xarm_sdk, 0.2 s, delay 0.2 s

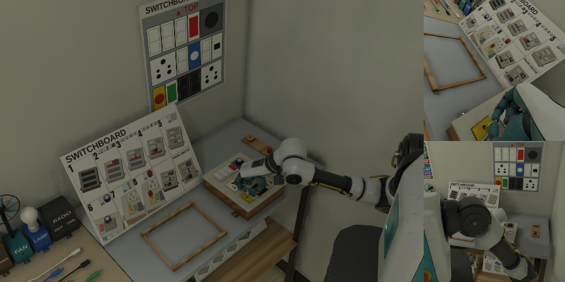R 432 -326 79, 10 1 -99, 99 2 10, 0, tips 17 36 106, 19 53 108, 7 44 66, -10 41 60, -21 40 54. Base. Camera 237 612 1051, 25 -74 -63, -95 -32 0
arm.set_servo_cartesian([431.8, -326.0, 78.5, 174.2, -0.2, 91.4])
arm.set_gripper_position(0)
arm.move_thumb(17.3, 36.2, 106.0)
arm.move_index(18.9, 53.3, 108.0)
arm.move_middle(6.7, 44.3, 66.5)
arm.move_ring(-9.6, 40.8, 59.6)
arm.move_little(-21.3, 40.4, 53.9)
base.move(0.0, 0.0, 0.0)

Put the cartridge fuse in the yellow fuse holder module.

arm.set_servo_cartesian([433.9, -326.4, 77.4, 174.2, -0.2, 91.3])
arm.move_thumb(17.7, 39.2, 104.8)
arm.move_index(20.0, 50.9, 106.8)
arm.move_middle(6.6, 44.4, 66.5)
arm.move_ring(-9.7, 41.0, 59.5)
arm.move_little(-20.9, 39.8, 54.2)
base.move(0.0, -0.2, 0.0)
